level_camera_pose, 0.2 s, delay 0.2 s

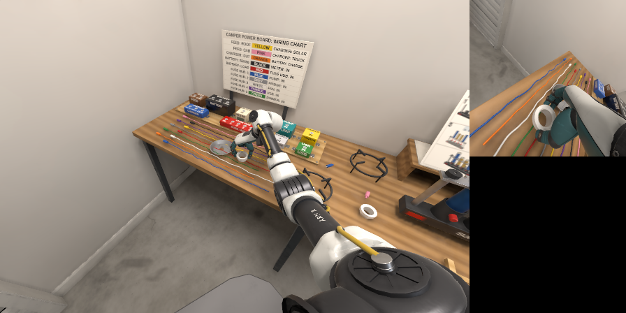R 44 579 609, 0 100 0, -95 0 30, 48, tips 15 14 124, 24 76 125, 6 76 125, -10 40 60, -21 39 54. Base. Head -28 42. Camera 649, 1 70 72, 100 -2 0
R511645402500600500405500530048t500500500i500500500m500500500r500500500l500500500 B500500500 E500500

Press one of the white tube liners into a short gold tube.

R521622396500600500414500551033t503538489i498480495m500481494r500501497l500501498
